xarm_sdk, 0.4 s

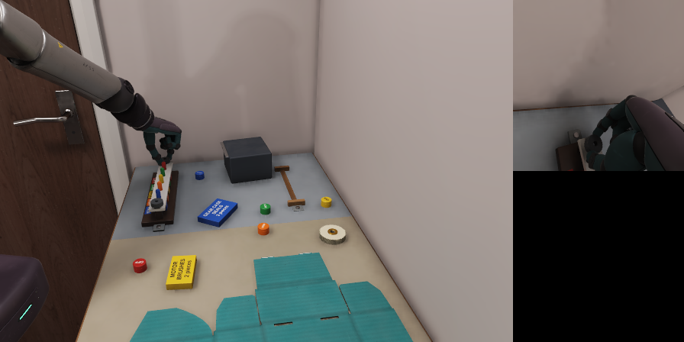R 197 585 58, 1 4 -100, 43 90 4, 8, tips 13 30 124, 17 64 125, 6 44 65, -10 41 57, -21 40 52. Base. Camera 605 -289 483, -16 88 -45, 99 17 -3
arm.set_servo_cartesian([197.3, 584.9, 58.1, 177.9, -0.4, 154.8])
arm.set_gripper_position(74)
arm.move_thumb(13.2, 30.5, 123.6)
arm.move_index(16.6, 63.7, 124.9)
arm.move_middle(6.5, 43.8, 65.2)
arm.move_ring(-9.7, 41.2, 57.4)
arm.move_little(-21.2, 39.9, 52.3)
base.move(0.0, 0.0, 0.0)

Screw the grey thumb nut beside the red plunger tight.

arm.set_servo_cartesian([197.5, 585.5, 58.4, 177.5, -0.2, 140.3])
arm.set_gripper_position(0)
arm.move_thumb(20.0, 60.1, 110.8)
arm.move_index(20.5, 34.7, 112.2)
arm.move_middle(6.5, 44.8, 62.8)
arm.move_ring(-10.2, 41.8, 56.6)
arm.move_little(-21.0, 40.4, 51.6)
base.move(0.1, 0.2, 0.0)
